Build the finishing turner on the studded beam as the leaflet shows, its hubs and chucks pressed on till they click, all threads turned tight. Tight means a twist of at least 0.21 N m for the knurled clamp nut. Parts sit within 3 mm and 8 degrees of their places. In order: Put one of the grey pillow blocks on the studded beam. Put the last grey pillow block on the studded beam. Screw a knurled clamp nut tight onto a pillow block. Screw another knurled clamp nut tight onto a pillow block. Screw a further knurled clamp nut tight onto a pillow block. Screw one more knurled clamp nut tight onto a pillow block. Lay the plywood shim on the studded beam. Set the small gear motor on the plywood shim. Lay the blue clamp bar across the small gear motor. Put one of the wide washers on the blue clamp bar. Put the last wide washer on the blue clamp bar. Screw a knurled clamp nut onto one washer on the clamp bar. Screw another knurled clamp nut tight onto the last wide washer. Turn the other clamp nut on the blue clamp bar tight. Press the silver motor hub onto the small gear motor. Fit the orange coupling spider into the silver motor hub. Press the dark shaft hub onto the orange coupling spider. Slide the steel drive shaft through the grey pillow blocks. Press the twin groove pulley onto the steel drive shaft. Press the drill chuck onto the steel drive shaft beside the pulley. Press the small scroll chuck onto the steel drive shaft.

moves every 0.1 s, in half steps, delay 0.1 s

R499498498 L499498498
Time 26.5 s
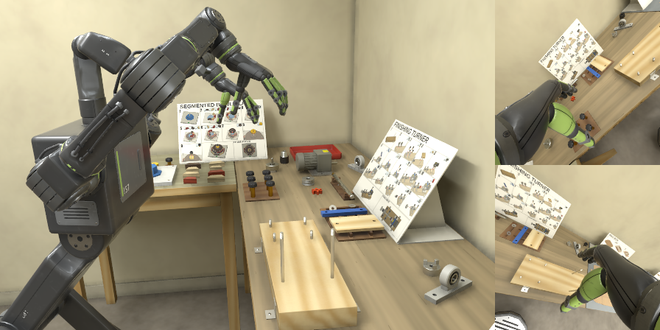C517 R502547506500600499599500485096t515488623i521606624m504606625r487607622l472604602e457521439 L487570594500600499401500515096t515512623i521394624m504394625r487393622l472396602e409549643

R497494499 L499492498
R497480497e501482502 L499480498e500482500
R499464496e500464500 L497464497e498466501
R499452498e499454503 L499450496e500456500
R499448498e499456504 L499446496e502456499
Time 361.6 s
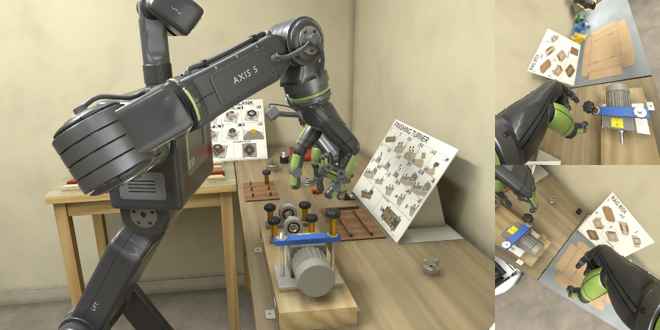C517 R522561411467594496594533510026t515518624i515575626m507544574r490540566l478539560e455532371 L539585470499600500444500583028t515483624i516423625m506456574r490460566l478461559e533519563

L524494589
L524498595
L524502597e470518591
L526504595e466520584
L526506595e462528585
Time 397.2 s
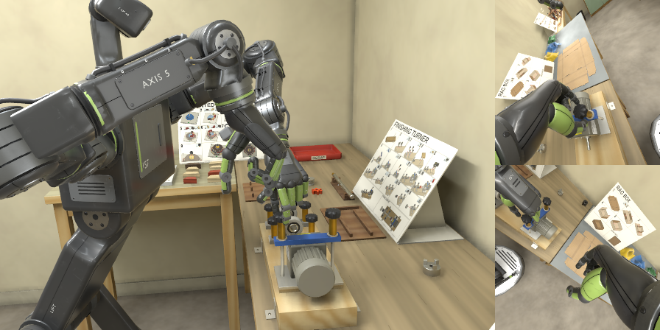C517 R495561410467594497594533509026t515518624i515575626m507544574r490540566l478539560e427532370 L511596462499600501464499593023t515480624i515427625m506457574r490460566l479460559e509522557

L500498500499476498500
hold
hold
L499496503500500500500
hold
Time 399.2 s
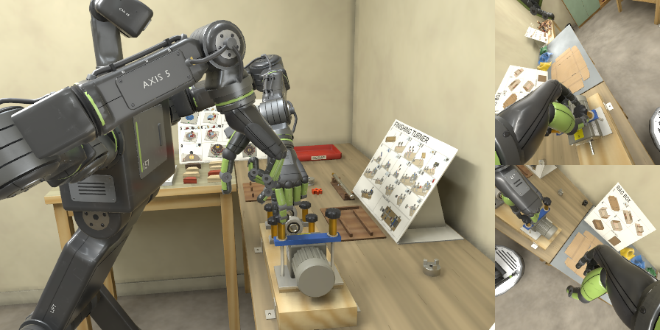C517 R495561410467594496594533509026t515518624i515575626m507544574r490540566l478539560e427532370 L511595462499600500487500599012t521472624i515435625m506457567r490460560l479460554e512531560

L499498503500516500500t493478492m500500497r500499498l500499498
L499498503500518500500t492479493m500499498l500499498
L499498503500518500500
L501498504500518500500t490479492i505525490m500499499r500499499
L501498504500518500500
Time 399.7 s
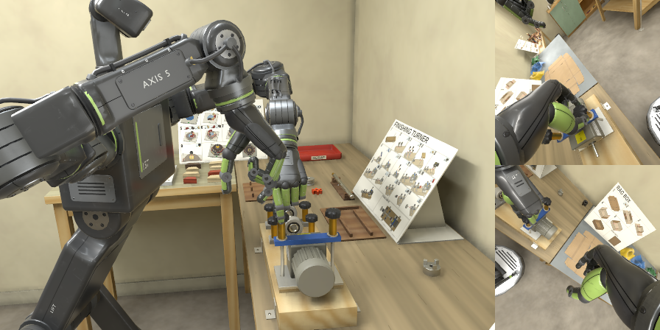C517 R495561410467594496594533509026t515518624i515575626m507544574r490540566l478539560e427532370 L511595462499600500502500600012t522472624i515435625m506456563r490459557l478458551e513536561

L499498503500496500500
Lt489479492r499498499
hold
hold
hold
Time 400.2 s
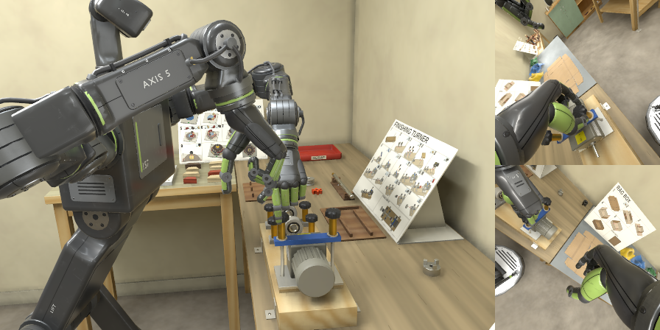C517 R495561410467594496594533509026t515518624i515575626m507544574r490540566l478539560e427532370 L511595462498600500502500600012t520472624i518435625m506455563r489457556l478458551e513536561

Lt494485496i500517495
Lt498496499i500505499
Lt500501500i501499500
Lt500503500i501497500
Lt499506500i501495500m500500501
Lt496508500i499492500m500501505r500501502l500500503
Lt495507500i498494500m500501506r500502506l501502505
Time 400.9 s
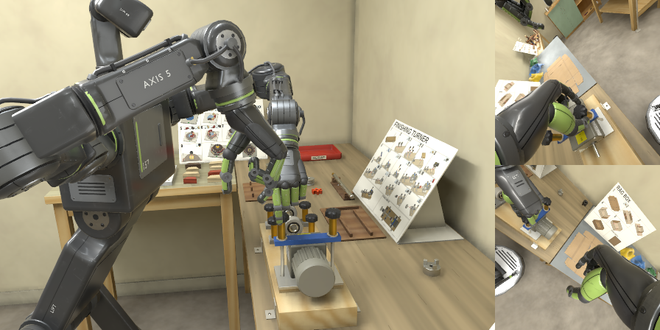C517 R495561410467594496594533509026t515518624i515575626m507544574r490540566l478539560e427532370 L511595462499600500503500600020t520477624i518430625m506455563r489457556l478458551e513536561

Lt496503500m500500506r500501504l501503505
Li498499500m500500506r500501506l501502504
Lm500500505r500501505l500500503
L499496503r501502503l500500502
L499494503t499500500r500500502l500500502
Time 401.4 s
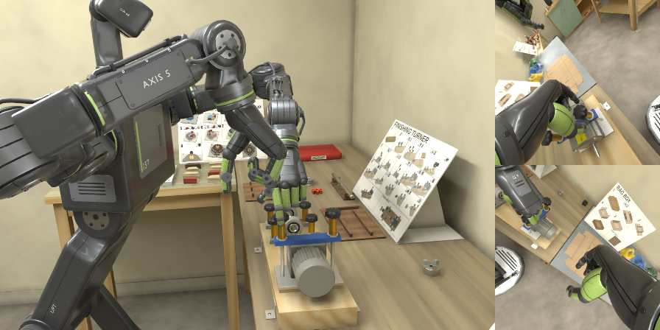C517 R495561410467594496594533509026t515518624i515575626m507544574r490540566l478539560e427532370 L511595462499600500503500600026t516482624i515425625m506456573r490460564l478461558e513536561

L499486503m500500501r500500501
L497472503
L497460503
L497462503
L499472503
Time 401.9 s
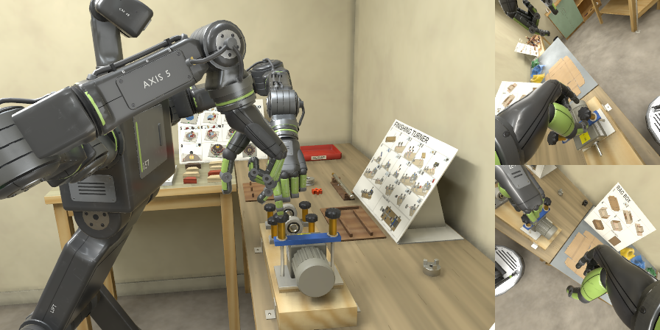C517 R495561410467594496594533509026t515518624i515575626m507544574r490540566l478539560e427532370 L511589462499600500503500600026t515482624i515425625m506456574r490460566l478461559e513534561

hold
hold
hold
hold
L503494503500498500500
L511492503500494500500
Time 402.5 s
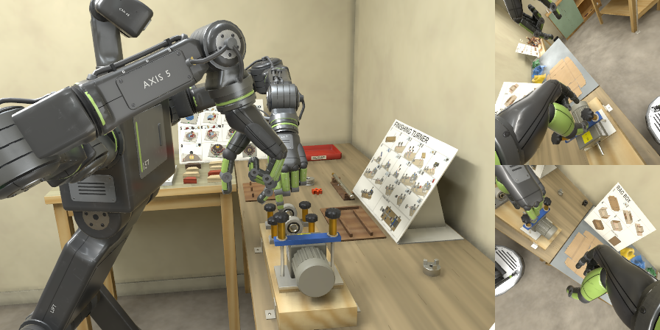C517 R495561410467594496594533509026t515518624i515575626m507544574r490540566l478539560e427532370 L511587462499600500503500600026t515482624i515425625m506456574r490460566l478461559e513533561

L520490504500486500500e496484501
L525490505499476498500
L526490504499470498500
L522496504500468500500
L524496503500464500500
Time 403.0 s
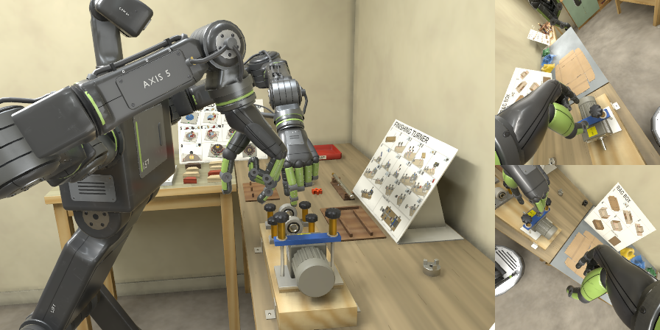C517 R495561410467594496594533509026t515518624i515575626m507544574r490540566l478539560e427532370 L518585462499600500480500598026t515482624i515425625m506456574r490460566l478461559e511527561

L524496503499464498500
L524498503499466498500e491474490
L522498504500466500500e491476486
L525496505500464500500e492478488
L525498505499466498500e493480483
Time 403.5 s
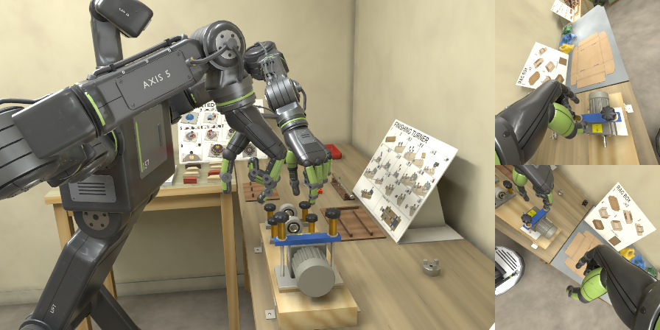C517 R495561410467594496594533509026t515518624i515575626m507544574r490540566l478539560e427532370 L525585462499600500449500586026t515482624i515425625m506456574r490460566l478461559e509521559

L525500505499466498500
L524500503500464500500
L524500503500464500500
L524500503500466500500
L522500504500466500500
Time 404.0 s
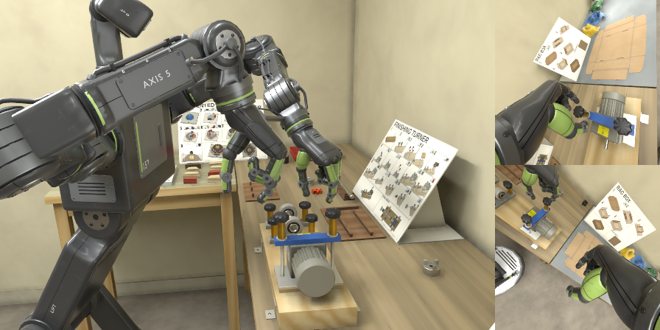C517 R495561410467594496594533509026t515518624i515575626m507544574r490540566l478539560e427532370 L532585463499600499425500567026t515482624i515425625m506456574r490460566l478461559e508518555

L523502505499466498500
L523506505499472498500e496494474
L522508504500478500500
L516506503500486500500
L509506503
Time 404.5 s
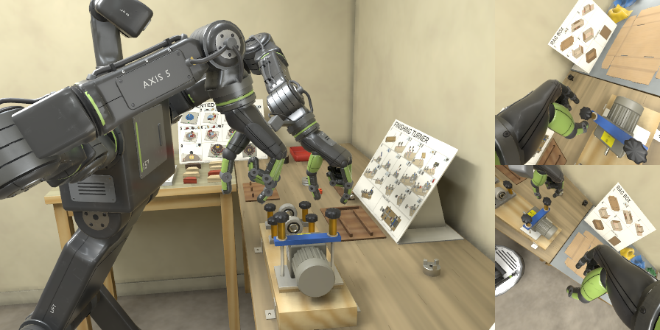C517 R495561410467594496594533509026t515518624i515575626m507544574r490540566l478539560e427532370 L539587463499600499411499545026t515482624i515425625m506456574r490460566l478461559e507517549

hold
hold
hold
hold
L497506503
L499516503
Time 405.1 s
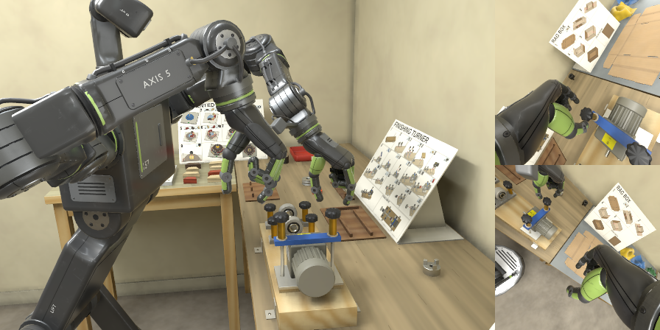C517 R495561410467594496594533509026t515518624i515575626m507544574r490540566l478539560e427532370 L539588463499600499410500544026t515482624i515425625m506456574r490460566l478461559e507518548

L499524503
L497528503
L497524505
L497516503
L499506503
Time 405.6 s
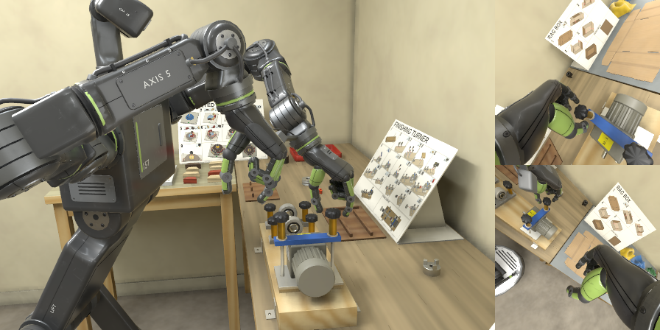C517 R495561410467594496594533509026t515518624i515575626m507544574r490540566l478539560e427532370 L539595463499600499410500544026t515482624i515425625m506456574r490460566l478461559e509521547

hold
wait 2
L497496503
L492494507500498500500
L490494507
L488496508
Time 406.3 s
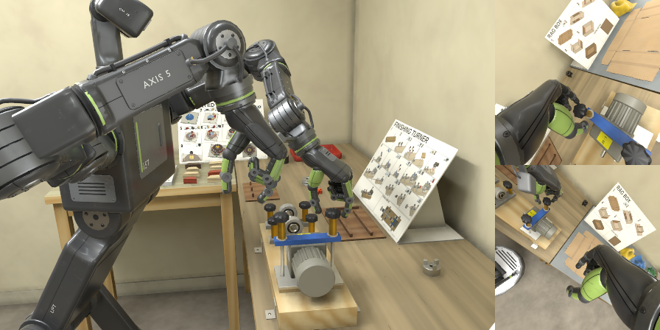C517 R495561410467594496594533509026t515518624i515575626m507544574r490540566l478539560e427532370 L539595464499600499410499543026t515482624i515425625m506456574r490460566l478461559e509521547

L489498506
L489498499
L490498495
L487498493i500503500
L488498495e496494487
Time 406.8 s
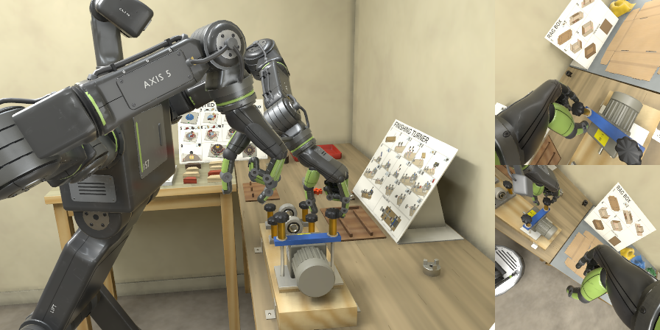C517 R495561410467594496594533509026t515518624i515575626m507544574r490540566l478539560e427532370 L536595463499600499410500543028t515482624i515422625m506456574r490460566l478461559e509521547

L487498498i500504500
L487498498
L485498500i501506499
L484498503i501507499
L485498505i501507499
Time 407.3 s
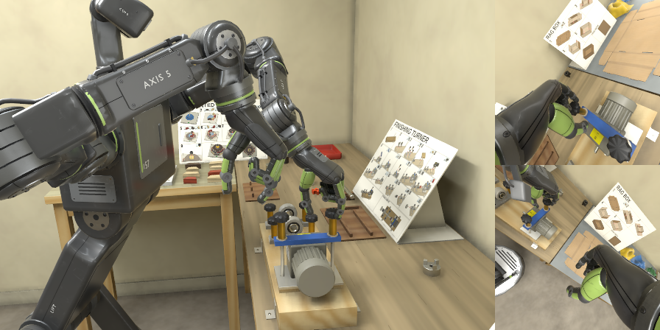C517 R495561410467594497594533509026t515518624i515575626m507544574r490540566l478539560e427532370 L534595462499600499410500543028t515482624i515422626m506456574r490460566l478461559e508519545

L487498506i500506499
L488498508i500506499
L487498511
L487498512i500507500
L492498513
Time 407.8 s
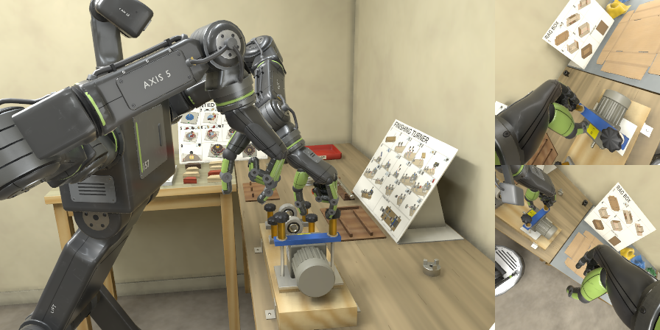C517 R495561410467594497594533509026t515518624i515575626m507544574r490540566l478539560e427532370 L530595463499600499410499544025t515482624i516428625m506456574r490460566l478461559e507519546

L493498513i499501500
L493498513i499500500
L493498513i499498500
L494498514i499498500
L497498516i499497500
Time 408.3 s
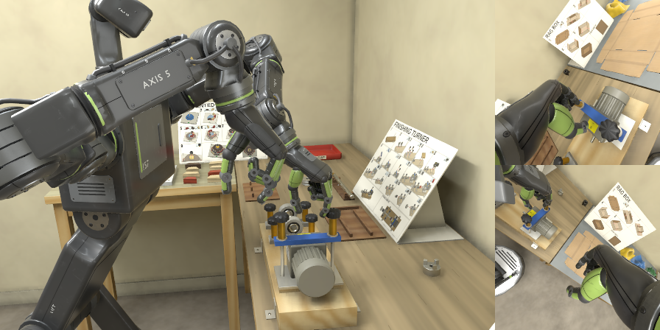C517 R495561410467594497594533509026t515518624i515575626m507544574r490540566l478539560e427532370 L528595465499600499410500543024t515482624i516429625m506456574r490460566l478461559e507518548

L499498517i499496500
L500500515
L502500512i499496500
L502500514i498495501
L505500515i498494501
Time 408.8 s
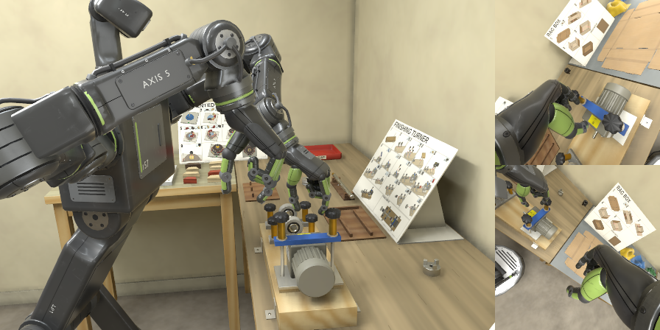C517 R495561410467594496594533509026t515518624i515575626m507544574r490540566l478539560e427532370 L528595468499600499410500544025t515482624i516428625m506456574r490460566l478461559e507518551

L509500514
L511500515i498493500
L512500513i498492500
L511500507i499492500
L512500505
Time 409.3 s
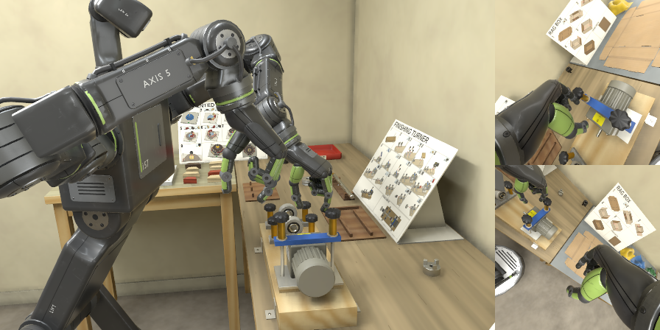C517 R495561410467594496594533509026t515518624i515575626m507544574r490540566l478539560e428532370 L530595471499600499410500543025t515482624i515428625m506456574r490460566l478461559e507518554

L514500504i499490500e499498498
L498498501500500500500e499500498
L494500502i499487501
Li499489501
Li500489501
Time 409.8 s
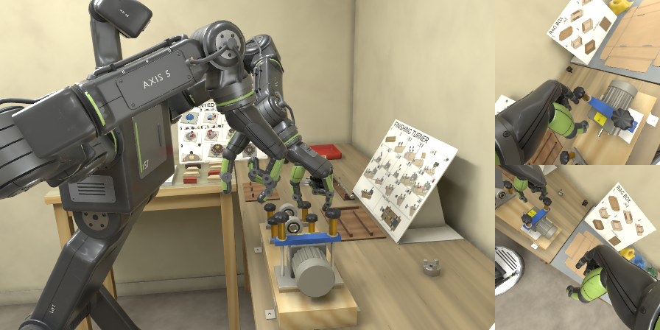C517 R495561410467594496594533509026t515518624i515575626m507544574r490540566l478539560e428532370 L530595472499600499410500543026t515482624i514426625m506456574r490460566l478461559e507518554

hold
hold
L499500504
L500500508
L517500507
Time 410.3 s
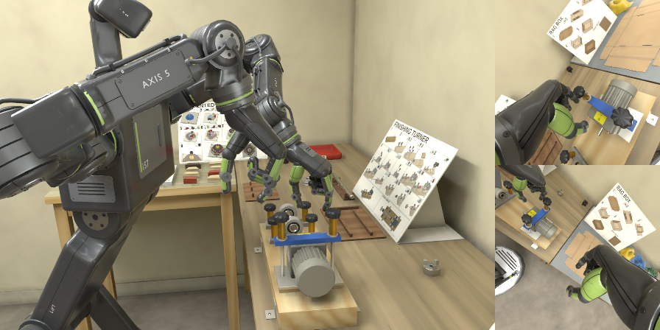C517 R495561410467594496594533509026t515518624i515575626m507544574r490540566l478539560e427532370 L530595472500600499410500544027t515482624i515423626m506456574r490460566l478461559e507518555

L536500501i500493500
L543500489
L534500475t500498501i500501500
L518500463t500499500i500499499l501500500
L506500460t501493499i501506499m500500499r500500499l501500499
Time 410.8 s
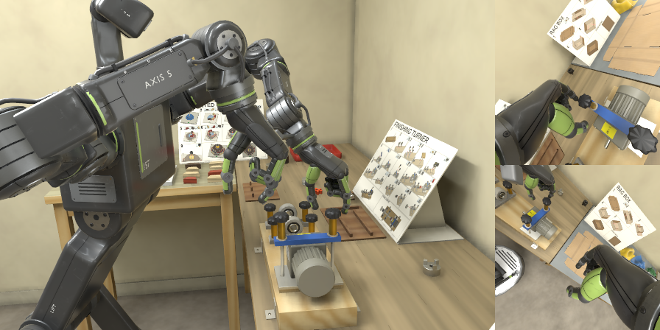C517 R495562410467594496594533509026t515518624i515575626m507544574r490540566l478539560e427532370 L539595469499600499410499544029t515481624i515418626m506456574r490460566l478461559e509521553

L500498475t500499500i500504500m500500501r500500501l501500500
Li500505500m500500501
L499498504500500500500i500505500r500500501l500500501
Li500502500
Lt500490499i501510499m500500498r500500498l500500499
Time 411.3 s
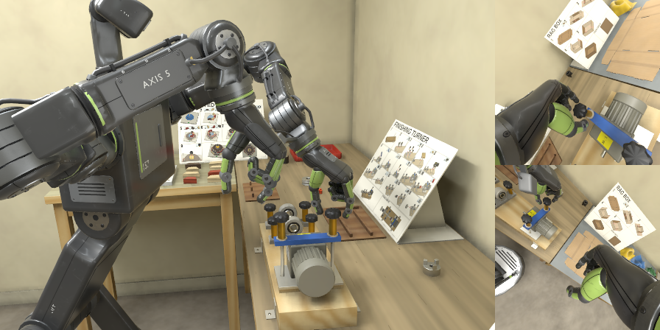C517 R495561410467594496594533509026t515518624i515575626m507544574r490540566l478539560e427532370 L539596464499600500410499544024t515480624i515424625m506456575r490460566l479461560e509522548

Lt500495500i500505500m500500499r500500499l500501500
L498498501t500496500i500510500l500501500
L500498500500502500500t500502500i500499500r500500501l500500501
L500498500500504500500t501491498i501508498m500500499r500500499l500499499
L498498501500504500500t501481495i502516495m500500497r500500497l501500497e499496496
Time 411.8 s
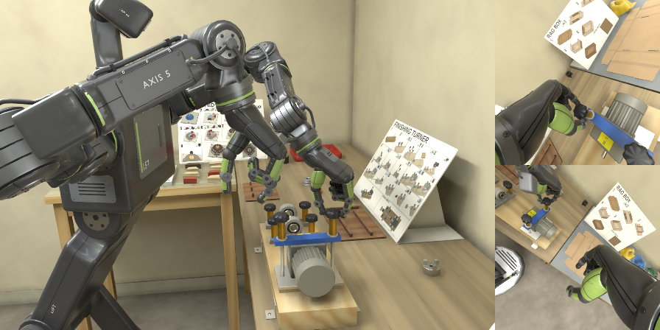C517 R495561410467594497594533509026t515518624i515575626m507544574r490540566l478539560e427532370 L540596463499600500411499545016t515475624i516431625m506456574r490460566l478461559e509523548

L499498503500504500500t502476492i503522492l501499497
L499498503499506498500i503521493m500500497r500500497l501499497
L499498503499522498500t502476492i504523493m500500497r500500497l501499498
L499496503500540500500i503522493m500500497l500500498
L498496501498548501500m500500497r500500497l500500498
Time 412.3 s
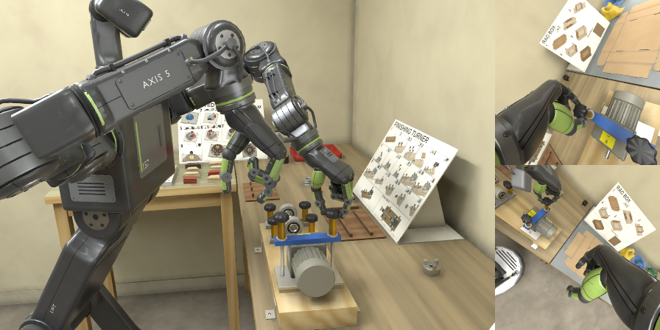C517 R495561410467594497594533509026t515518624i515575626m507544574r490540566l478539560e427532370 L539596464499600500417499556013t516472624i516433625m506456569r490460561l479460555e509522549

L498498501498550501500m500500497l500500498
L499498503500550500500t501476492m500500497r500499497l500499498
L499498503500548500500
L499498503500548500500t500476492m500499498l500499498
L497498503500550500500m500499498r500499499
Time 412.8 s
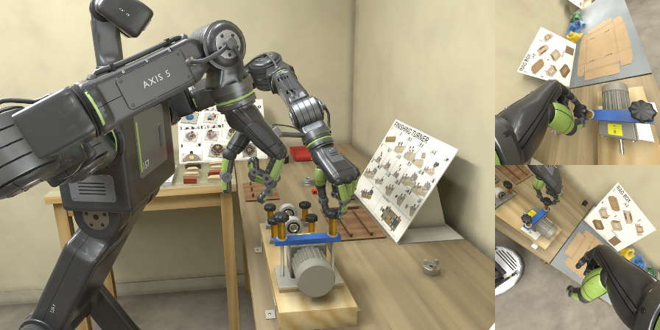C517 R495561410467594496594533509026t515518624i515575626m507544574r490540566l478539560e427532370 L540596463499600500450499587013t516473624i515433625m507456565r490459557l478459552e512529557

L497498503498550501500
L497498503498550501500
L497498503500550500500t500476492i504523492r499499499
L497496503499546498500e507532481
L496496501499530498500
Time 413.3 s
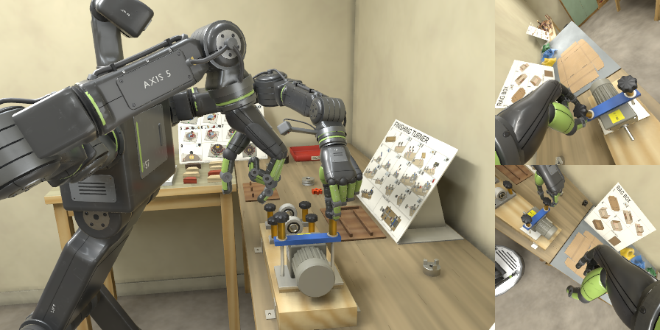C517 R495561410467594496594533509026t515518624i515575626m507544574r490540566l478539560e427532370 L540595464499600499498501600014t516473624i515433625m507455563r490458556l478459551e515543558

hold
hold
hold
L497498503500526500500
L497498503500548500500
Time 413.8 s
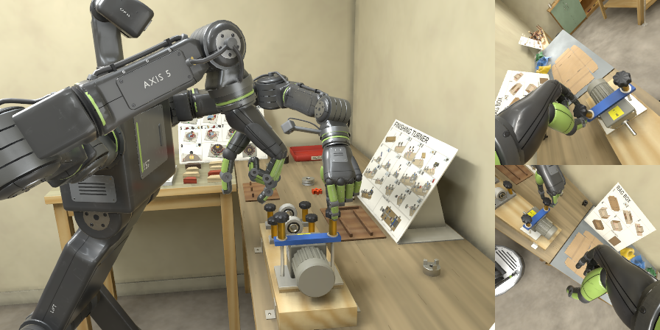C517 R495561410467594496594533509026t515518624i515575626m507544574r490540566l478539560e427532370 L539595464499600500505500600013t516472624i515433625m507455563r490458556l478459551e515544557

L497498503500536500500
Lt499476492r500499500
L496498501500502500500
hold
L497498503500504500500
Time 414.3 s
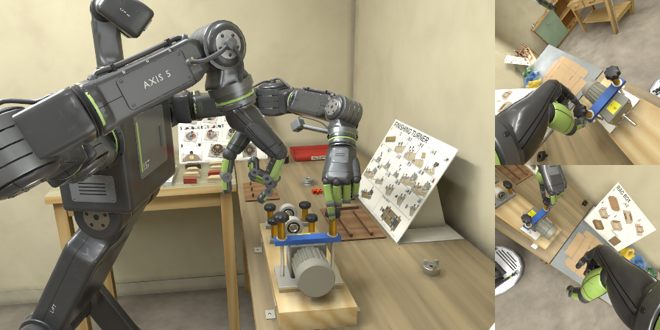C517 R495561410467594496594533509026t515518624i515575626m507544574r490540566l478539560e427532370 L539595464499600499526501597014t516473624i515433625m507455563r490457556l478459551e515548553

L499498503500526500500
L498498501500544500500
L496498501500532500500
hold
hold
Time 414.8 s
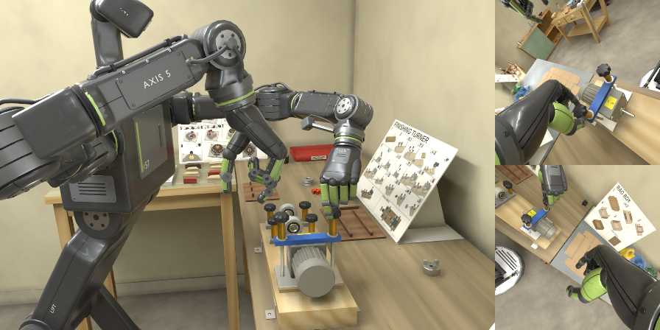C517 R495561410467594496594533509026t515518624i515575626m507544574r490540566l478539560e427532370 L540595464499600499546501589014t515473624i515433625m507455563r490457556l478459551e515550547

hold
L497496503t499488497i502512497
L499496503500498500500t501500500i500501500
L499496503500496500500t500502500i500498500
L499496504500496500500t500503500i500496500
L499498504500496500500t500503500i500496500
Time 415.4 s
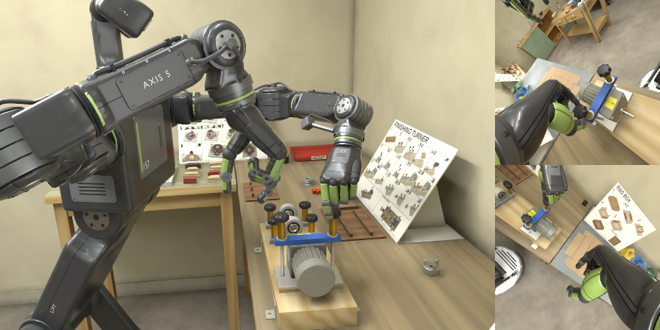C517 R495561410467594496594533509026t515518624i515575626m507544574r490540566l478539560e427532370 L539595463499600500545501589017t516476624i515431625m507455563r490457556l478459551e515550547

L499498503500490500500e499494509
L499498503499456498500t499503500i500499500m500501505r500502504l501502502e501476537
L499498503499422498500m500500506r500501504l501502505
L497498505500416500500m500500506r500503505l501502505e494440546
L497496503498424501500i500499500m500500506r500501506
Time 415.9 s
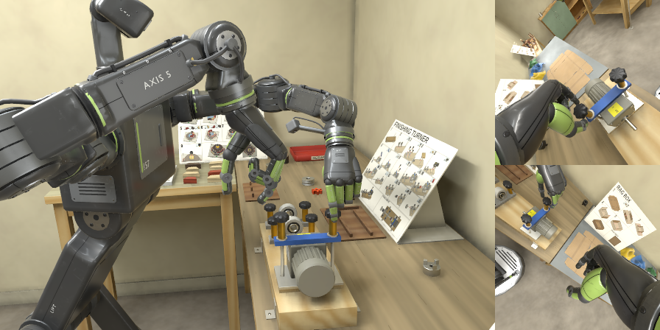C517 R495562410467594497594533509026t515518624i515575626m507544574r490540566l478539560e427532370 L540595464499600500506500600022t515479624i515428625m507456568r490459560l479461555e515545555

L496496501497428499500m500500502l500500502
L496498501498430501500m500500502l500500502e481424487
L498498501500432500500m500500502r500500502
L499498503500430500500r500500501l500500502e483448466
L499498503500424500500e497490470
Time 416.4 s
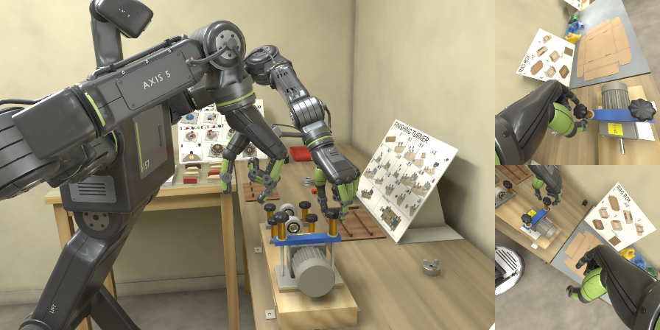C517 R495561410467594497594533509026t515518624i515575626m507544574r490540566l478539560e427532370 L539596463499600500443499582023t515480624i515427625m507456573r490460566l479461558e510525555

L499498503500416500500m500500501e505516463
L499498503498436501500
L498496501497470499500
hold
hold
